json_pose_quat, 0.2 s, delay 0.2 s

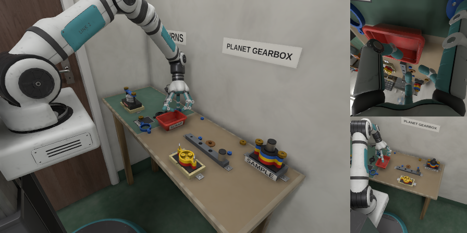R 582 114 65, -26 -40 -88, 66 -74 14, 48, tips 0 -32 133, 112 -36 129, 18 26 132, -19 26 132, -113 -37 129. Base. Camera 106 -549 511, 49 72 -50, 82 -57 -2
{"arm": {"position": [0.582, 0.114, 0.065], "rotation": [0.150, 0.912, 0.329, -0.196], "gripper": 0.048, "thumb": [0.000, -0.032, 0.133], "index": [0.112, -0.036, 0.129], "middle": [0.018, 0.026, 0.132], "ring": [-0.019, 0.026, 0.132], "little": [-0.113, -0.037, 0.129]}, "base": [0.000, 0.000, 0.000]}

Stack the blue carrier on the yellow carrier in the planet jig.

{"arm": {"position": [0.580, 0.121, 0.067], "rotation": [0.150, 0.911, 0.329, -0.197], "gripper": 0.049, "index": [0.117, -0.038, 0.123], "middle": [0.019, 0.026, 0.132], "little": [-0.112, -0.037, 0.129]}}
